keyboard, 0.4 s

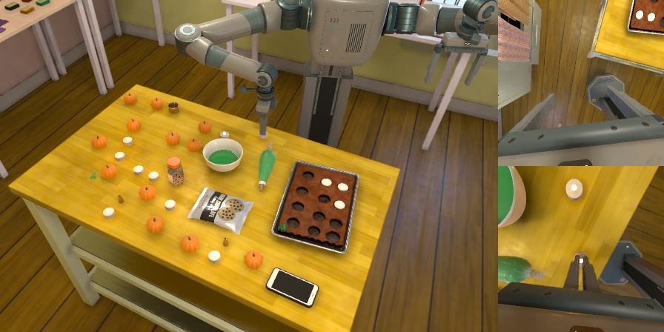R 77 1039 1251, 0 100 0, 20 0 98, 8. L 711 752 1194, 0 100 0, -100 0 7, 128. Base. Camera 1075, 1 71 71, 100 -2 0

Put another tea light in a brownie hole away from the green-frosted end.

R> d38 r45 s36 x1
